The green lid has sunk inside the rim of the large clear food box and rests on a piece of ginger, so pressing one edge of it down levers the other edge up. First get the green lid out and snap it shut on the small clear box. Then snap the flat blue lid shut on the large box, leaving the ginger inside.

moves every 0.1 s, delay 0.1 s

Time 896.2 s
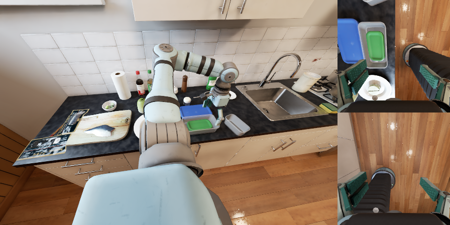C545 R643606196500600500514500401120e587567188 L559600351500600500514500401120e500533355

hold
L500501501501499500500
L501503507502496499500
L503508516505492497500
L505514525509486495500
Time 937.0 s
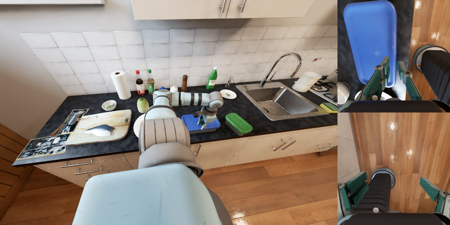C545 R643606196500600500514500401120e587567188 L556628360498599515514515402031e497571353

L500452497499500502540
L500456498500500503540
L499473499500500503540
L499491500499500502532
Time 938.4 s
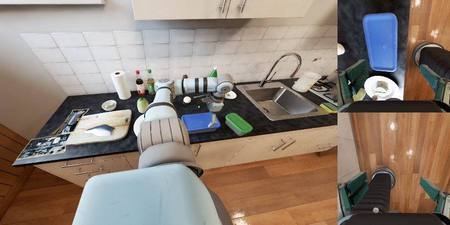C545 R643606196500600500514500401120e587567188 L556611359495599515514515402120e500564355

done
